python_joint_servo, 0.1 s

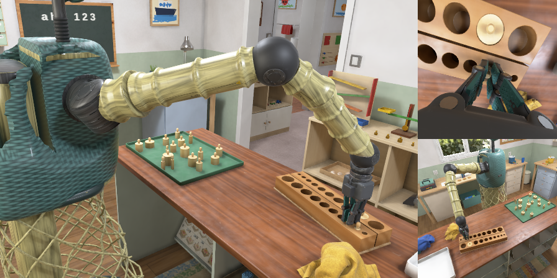R joints 126 51 5 78 -46 -49 4, 712 -705 82, 0 0 -100, -21 -98 0, 10. Torso joints 694. Base. Camera -284 -1191 727, 57 74 -36, 80 -60 3
arm.servo_j([2.205, 0.893, 0.088, 1.362, -0.798, -0.849, 0.068])
arm.gripper.move(0.010)
torso.move(0.694)
base.move(0.000, 0.000, 0.000)

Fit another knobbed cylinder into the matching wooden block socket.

arm.servo_j([2.204, 0.893, 0.088, 1.363, -0.798, -0.847, 0.069])
arm.gripper.move(0.024)
